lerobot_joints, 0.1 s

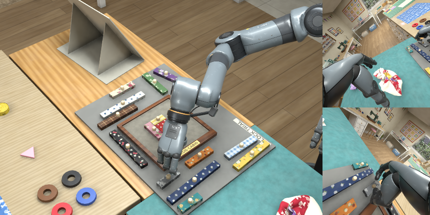R joints 28 57 -16 94 57 -64 8, 661 -369 64, 6 1 -100, 97 24 6, 12, tips 17 27 108, 26 66 109, 6 44 75, -13 40 66. L joints 101 49 -62 99 -104 94 -110, 505 -30 287, 0 0 -100, -100 0 0, 96, tips 17 13 122, 29 -106 123, 6 -107 125, -18 -107 121. Torso joints 652. Camera 1352 81 1114, -58 -41 -70, -58 81 0
{"right_j1.pos": 27.9, "right_j2.pos": 57.3, "right_j3.pos": -16.2, "right_j4.pos": 94.4, "right_j5.pos": 57.3, "right_j6.pos": -64.3, "right_j7.pos": 8.1, "right_grip.pos": 12, "right_thumb_x.pos": 16.9, "right_thumb_y.pos": 26.5, "right_thumb_z.pos": 107.6, "right_index_x.pos": 25.7, "right_index_y.pos": 65.9, "right_index_z.pos": 109.2, "right_middle_x.pos": 5.6, "right_middle_y.pos": 43.7, "right_middle_z.pos": 74.7, "right_ring_x.pos": -13.1, "right_ring_y.pos": 40.2, "right_ring_z.pos": 66.3, "left_j1.pos": 101.3, "left_j2.pos": 48.6, "left_j3.pos": -61.8, "left_j4.pos": 98.8, "left_j5.pos": -104.3, "left_j6.pos": 93.9, "left_j7.pos": -109.6, "left_grip.pos": 100, "left_thumb_x.pos": 16.8, "left_thumb_y.pos": 12.6, "left_thumb_z.pos": 122.0, "left_index_x.pos": 29.1, "left_index_y.pos": -106.0, "left_index_z.pos": 123.5, "left_middle_x.pos": 5.6, "left_middle_y.pos": -106.9, "left_middle_z.pos": 124.6, "left_ring_x.pos": -18.0, "left_ring_y.pos": -107.0, "left_ring_z.pos": 121.0, "t1.pos": 652.3}

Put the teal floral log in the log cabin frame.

{"right_j1.pos": 38.3, "right_j2.pos": 52.0, "right_j3.pos": -20.9, "right_j4.pos": 83.7, "right_j5.pos": 68.0, "right_j6.pos": -65.0, "right_j7.pos": -11.2, "right_grip.pos": 12, "right_thumb_x.pos": 17.0, "right_thumb_y.pos": 25.9, "right_thumb_z.pos": 107.2, "right_index_x.pos": 25.5, "right_index_y.pos": 65.9, "right_index_z.pos": 109.3, "right_middle_x.pos": 5.6, "right_middle_y.pos": 44.1, "right_middle_z.pos": 74.0, "right_ring_x.pos": -13.2, "right_ring_y.pos": 40.2, "right_ring_z.pos": 66.4, "left_j1.pos": 101.3, "left_j2.pos": 48.7, "left_j3.pos": -61.8, "left_j4.pos": 98.8, "left_j5.pos": -104.2, "left_j6.pos": 93.8, "left_j7.pos": -109.6, "left_grip.pos": 100, "left_thumb_x.pos": 16.8, "left_thumb_y.pos": 12.6, "left_thumb_z.pos": 122.0, "left_index_x.pos": 29.1, "left_index_y.pos": -106.0, "left_index_z.pos": 123.5, "left_middle_x.pos": 5.6, "left_middle_y.pos": -106.9, "left_middle_z.pos": 124.6, "left_ring_x.pos": -18.0, "left_ring_y.pos": -107.0, "left_ring_z.pos": 121.0, "t1.pos": 652.3}
